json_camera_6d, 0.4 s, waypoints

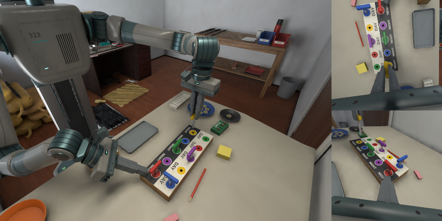R -79 212 572, 77 45 46, 13 59 -80, 0. L 118 18 657, -1 80 59, -79 -37 49, 11. Camera 1343, 1 -80 -59
{"right": {"position": [-0.079, 0.212, 0.572], "rotation": [0.630, -0.671, -0.390, 0.130, 0.587, -0.799], "gripper": 0.000}, "left": {"position": [0.118, 0.018, 0.657], "rotation": [-0.615, 0.461, -0.640, -0.789, -0.374, 0.488], "gripper": 0.011}}

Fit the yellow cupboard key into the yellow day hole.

{"right": {"position": [-0.080, 0.218, 0.575], "rotation": [0.642, -0.663, -0.385, 0.131, 0.589, -0.797], "gripper": 0.000}, "left": {"position": [0.065, 0.110, 0.536], "rotation": [-0.614, 0.463, -0.639, -0.789, -0.370, 0.490], "gripper": 0.000}}
